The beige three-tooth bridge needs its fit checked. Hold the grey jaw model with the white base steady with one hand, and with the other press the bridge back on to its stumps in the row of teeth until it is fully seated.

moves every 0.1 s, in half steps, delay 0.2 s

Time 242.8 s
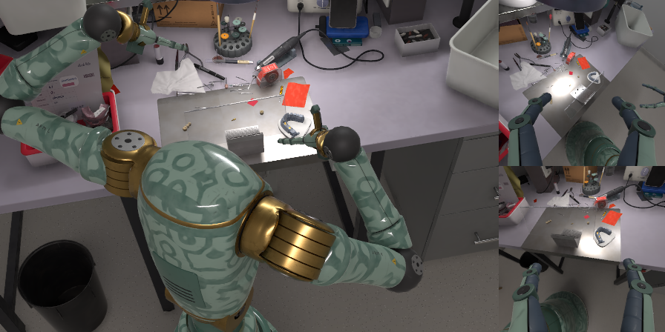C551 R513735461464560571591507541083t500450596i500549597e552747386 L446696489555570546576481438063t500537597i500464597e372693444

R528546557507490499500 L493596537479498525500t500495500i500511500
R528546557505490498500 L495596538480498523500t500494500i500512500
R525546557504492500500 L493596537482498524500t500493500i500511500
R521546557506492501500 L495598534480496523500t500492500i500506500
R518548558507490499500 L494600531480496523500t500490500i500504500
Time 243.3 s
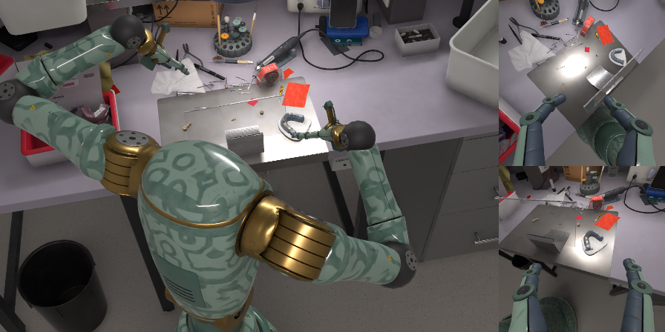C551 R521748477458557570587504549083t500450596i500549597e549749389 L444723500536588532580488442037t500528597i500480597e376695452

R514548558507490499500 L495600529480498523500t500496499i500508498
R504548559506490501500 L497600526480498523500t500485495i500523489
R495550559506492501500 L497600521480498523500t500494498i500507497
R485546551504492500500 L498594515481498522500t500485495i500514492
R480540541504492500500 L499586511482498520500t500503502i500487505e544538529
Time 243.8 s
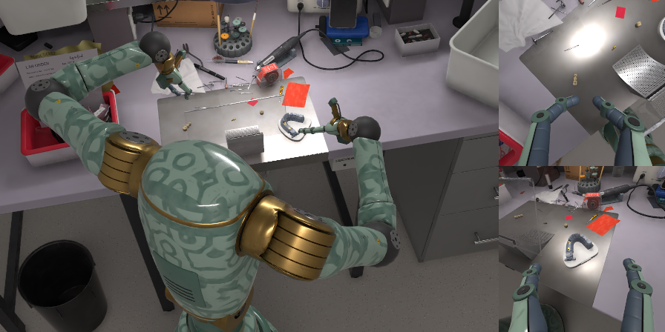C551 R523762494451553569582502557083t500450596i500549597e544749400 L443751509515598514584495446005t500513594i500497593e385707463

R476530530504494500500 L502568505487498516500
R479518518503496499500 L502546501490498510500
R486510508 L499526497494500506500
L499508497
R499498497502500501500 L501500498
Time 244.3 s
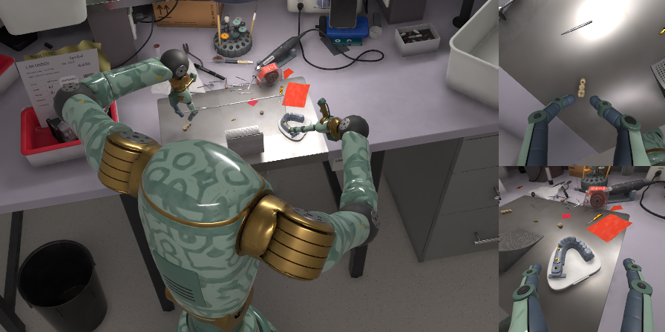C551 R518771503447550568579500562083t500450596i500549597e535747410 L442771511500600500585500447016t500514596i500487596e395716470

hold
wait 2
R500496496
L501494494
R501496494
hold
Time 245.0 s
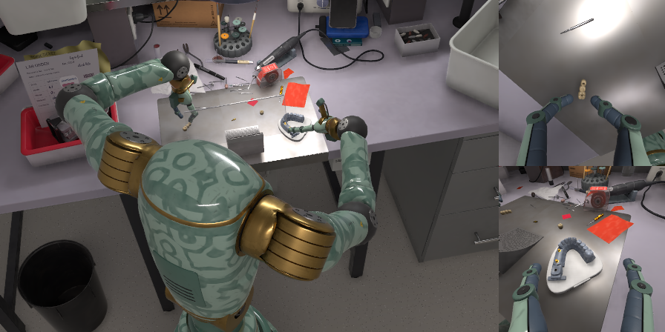C551 R517771504447550568579500561083t500450596i500549597e534747411 L442772512500600500585500447018t500515596i500486597e395717470

L501498498
hold
R498500499 L501500498
R490508501 L499508497500504500500
R482516504 L500518496500506500500
R478524506 L502524496500506500500
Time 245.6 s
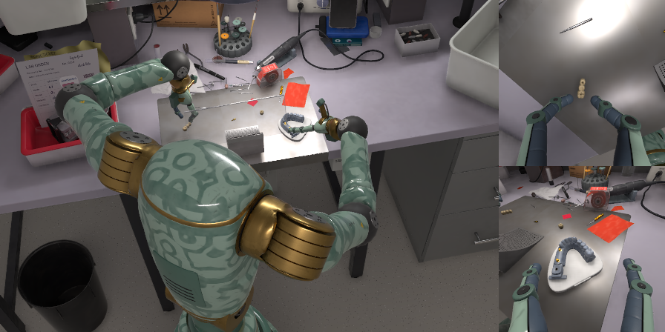C551 R517771503447550568579500561083t500450596i500549597e534747411 L442771511500600500585500447018t500515596i500486597e395717470

R480526507 L502524496500506500500
R486522504 L499516497
R493514501 L499508497
hold
hold
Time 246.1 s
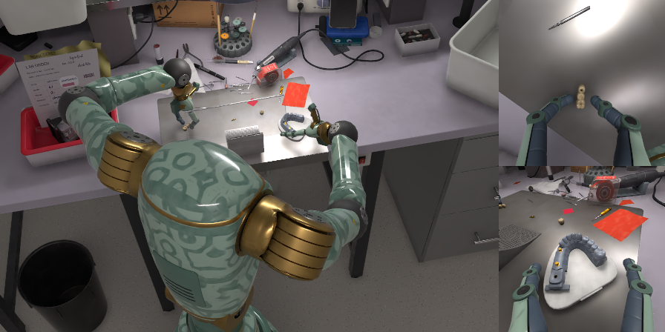C551 R513777506447550568579500561083t500450596i500549597e530748413 L442777511500600500582500443018t500515596i500486597e396719470

R501498498t500501500i500499500 L501498498i500501500
R501500498t500509500i500488500 L501500498t500496500i500505500
R500500500t500512500 L501502498
Rt500506501i500496501 Lt500496500i500505500
Rt500507502i500489503 Lt500496500i500505500
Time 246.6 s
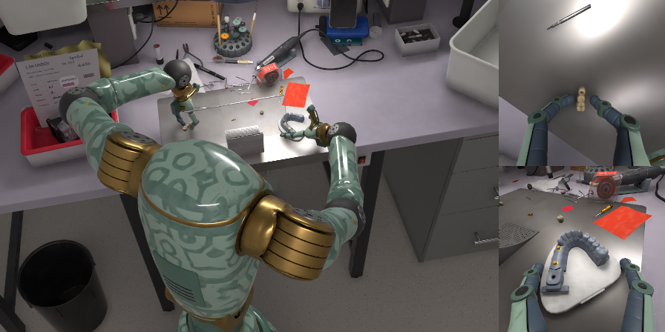C551 R512779506447550568579500562077t500455597i500543597e529748414 L442778511500600500582500443014t500513596i500488597e396719470

Rt500513503i500475503 L501500498t500496500
Rt500516502i500472501 Lt500496500i500504500
Rt500519501i500473499 Lt500497499i500505498
Rt500520501 L499498497t500492496i500514493
R504498497 L499488497t500486492i500521487
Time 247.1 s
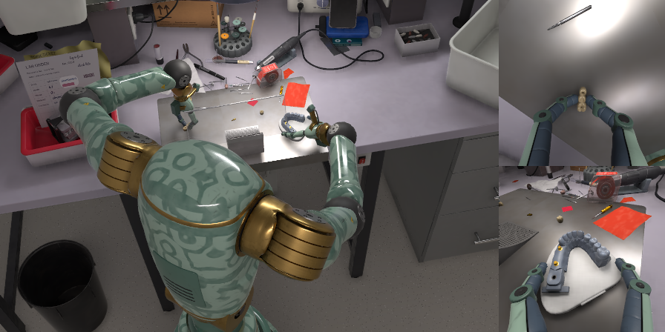C551 R512778506447550568579500561072t500457597i500540598e529747414 L442778511500600500582500443006t500509597i500492597e397719470

R510498499 L502472496t500485491i500522486
R519498499 L511456497500490500500t500485492
R525498500 L523450499500478500500
R530498500 L547460501500470500500
R531498501 L572474501500466500500
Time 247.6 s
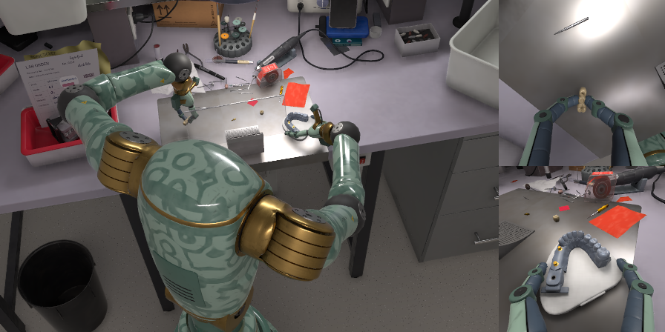C551 R515779507447550568579500561073t500457597i500541598e529747415 L444771511500600500585500447003t500507595i500493596e396718470

R529498502 L584486501502464501500
R521498500 L586492502502464501500
L586494502500464500500
R502498496 L586494502500464500500
L586494502500464500500
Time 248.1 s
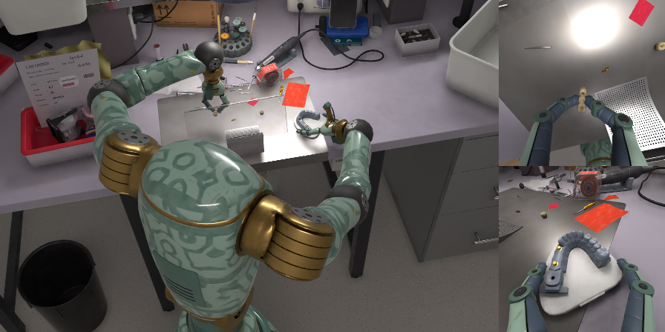C551 R522779508446550568579500562074t500457597i500542598e531743418 L467766513500600500598500481003t500507596i500493596e414722477

L585496499500464500500
L586496497502464501500
L587496495503464499500
L586496493501464498500
L584496489500464500500
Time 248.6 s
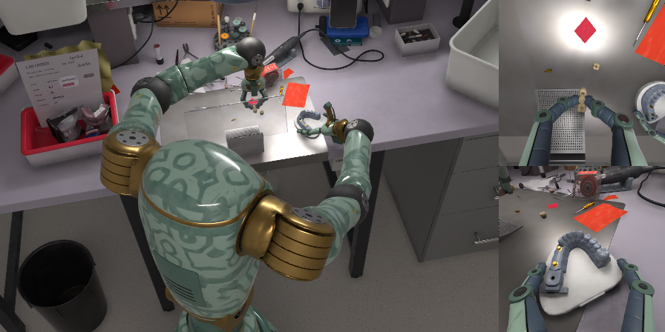C551 R522779508447550568579500562074t500457597i500542598e531743418 L488766513500600500599500512003t500507596i500493596e432723480

L584498485500464500500
L581500481500466500500
L573500479502468501500
L563500477502472501500
L546498479501480498500
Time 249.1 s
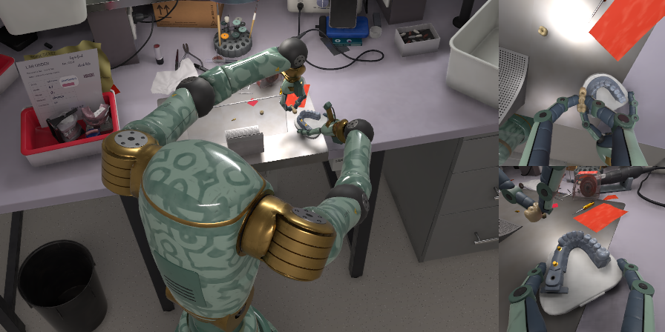C551 R522779508446550568579500562074t500457597i500542598e530743418 L511766510500600500590500545003t500507596i500493596e456722477

L529500484501486498500
L512498491500492500500
L503498495
L497498496
hold
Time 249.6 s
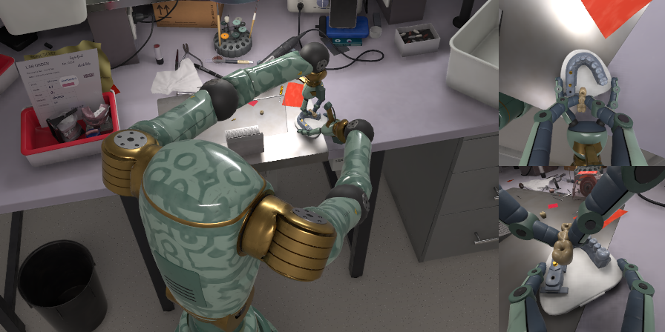C551 R522779508446550568579500561074t500457597i500542597e530743418 L521766507500600500582500557003t500507596i500493596e468719471

hold
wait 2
L496498495
L494498494
hold
hold
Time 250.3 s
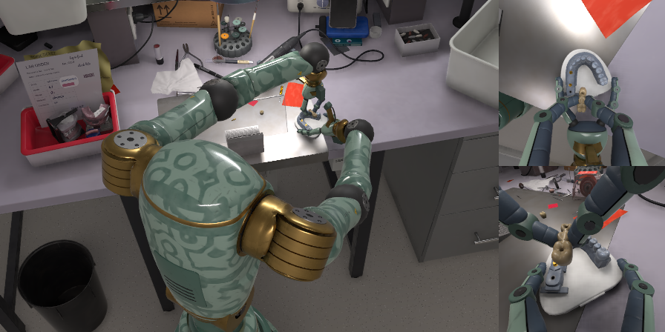C551 R522779508446550568579500561074t500457597i500542597e531743418 L521766507500600500582500557003t500507596i500493596e468719472

L497498496
hold
L492500498
L483504498498502499500
L477510496
L477514496498504499500
L483516498498504499500
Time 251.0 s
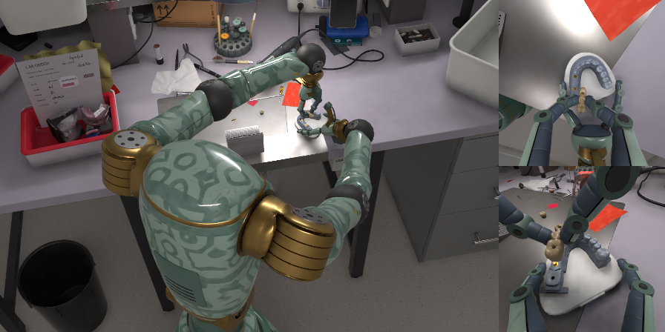C551 R522779508446550568579500561074t500457597i500542597e530743418 L518767507500600499582500557003t500507596i500493596e466720472

L490516497
L496514495
L497508496
L499504497
hold
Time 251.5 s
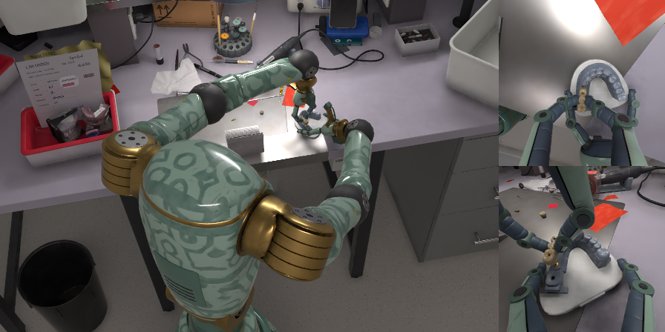C551 R522779508447550568579500561074t500457597i500542597e531743418 L516772507501600498584500555003t500507596i500493596e462723473

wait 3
L497498496
L497500496
L497502496500502500500
hold
L497500496500500500500
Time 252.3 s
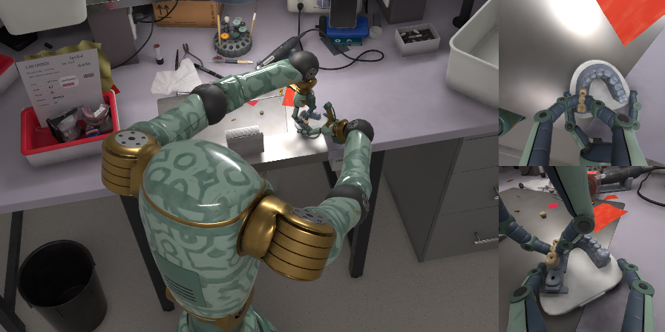C551 R522779508446550568579500561074t500457597i500542597e531743418 L516773507501600498584500555003t500507596i500493596e462724473

L498500495
hold
L499500497
L499506497
L497510496
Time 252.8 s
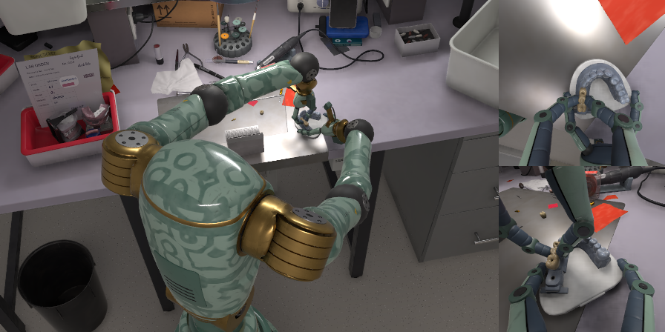C551 R522779508446550568579500562074t500457597i500542597e531743418 L516773507501600498584501555003t500507596i500493596e463724473

hold
Lt500485492i500521488
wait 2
Rt500510502i500485502 L497500496t500492496i500511495
Rt500501500i500500501 L497496496t500501500i500501500
Rt500498500i500502500 Lt500502500i500498500
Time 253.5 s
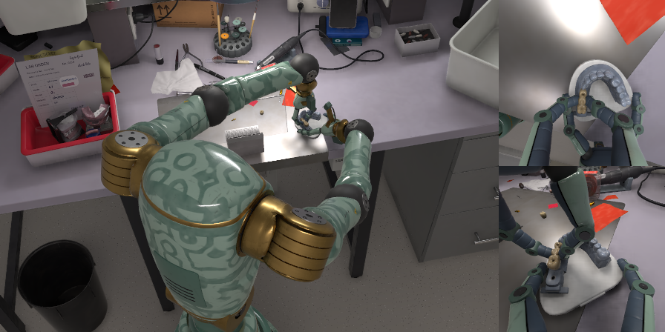C551 R522779508446550568579500562074t500457597i500542597e530742419 L516774507501600498584500555003t500507596i500493595e463724472

R500496496t500495500i500505500 L497496496t500504500i500496500
R503490495t500495500 L497490496t500510500i500489500
R506484489t500496500i500504500 L499482497t500511500i500488500
R510476482t500498499i500502499 L501470498t500508501i500491501
R519472478i500502499 L504460497
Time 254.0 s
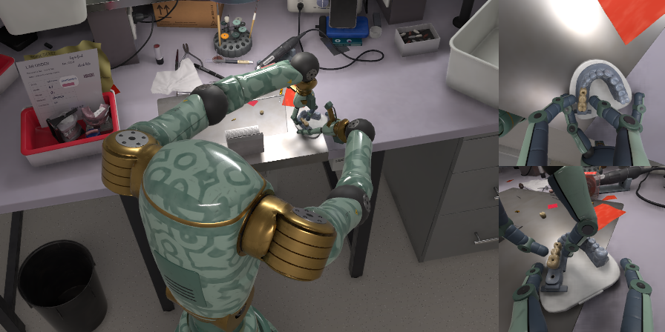C551 R523778508447550568579500561083t500452597i500547598e531743418 L516773507501600498584501555018t500515596i500487596e462724473

R527470476 L506454497
R532470472 L510450499
R533472470 L512450500
R533476473 L513450498
R528480479 L511460497
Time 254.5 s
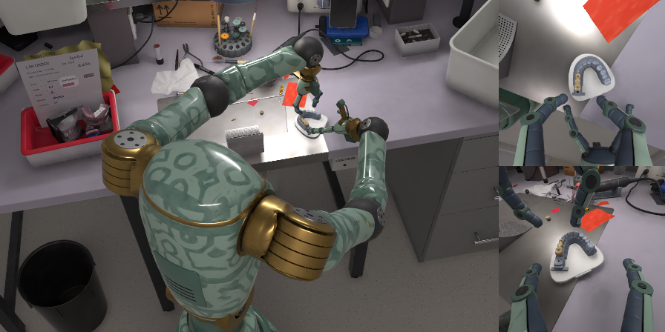C551 R530771502447550568579500561083t500451596i500549597e537745411 L518761507501600498584500555030t500521597i500480597e463719474

R519486483 L505472498
R510492490 L501484498
hold
hold
L497498496
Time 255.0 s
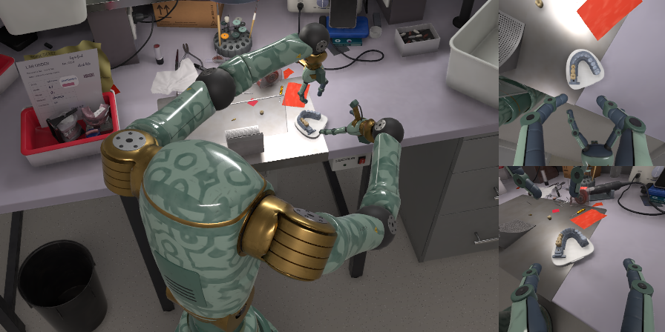C551 R536767498447550568579500561083t500451596i500549597e542745407 L521754507500600498584501555030t500521597i500480597e467713474

hold
hold
R496498498
R495498497
hold
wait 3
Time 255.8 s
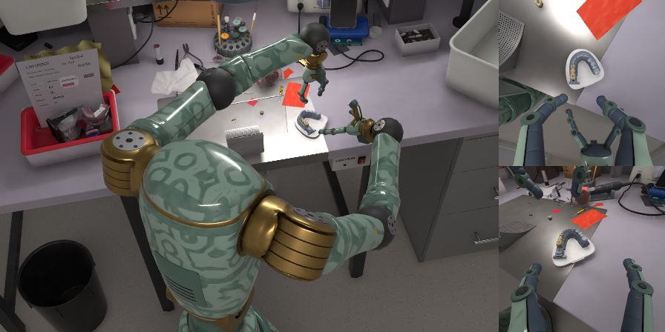C551 R535767498447550568579500562083t500451596i500549597e542745407 L521754507501600498584501555030t500521597i500480597e467713473

hold
hold
hold
hold
hold
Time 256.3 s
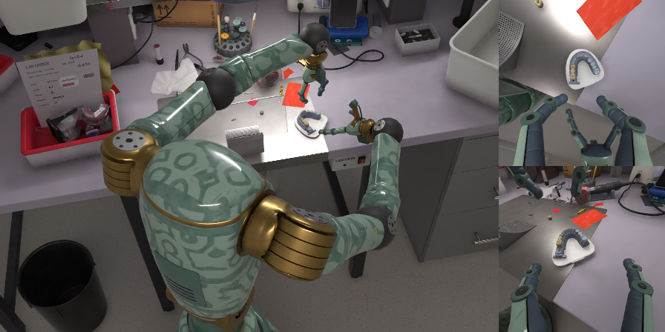C551 R535767498447550568579500562083t500451596i500549597e542745407 L521754507501600498584501555030t500521597i500480597e467713473

hold
hold
hold
hold
hold
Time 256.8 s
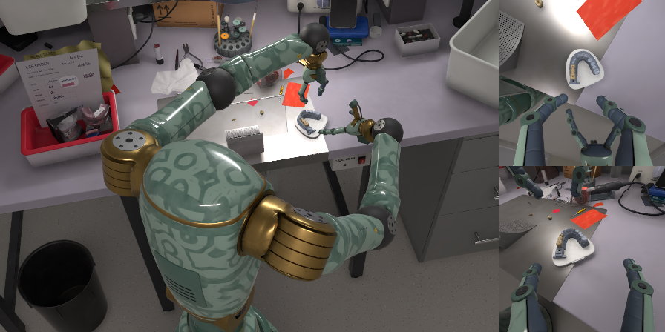C551 R535767498447550568579500561083t500451596i500549597e542745407 L521754507501600498584501555030t500521597i500480597e467713473

done
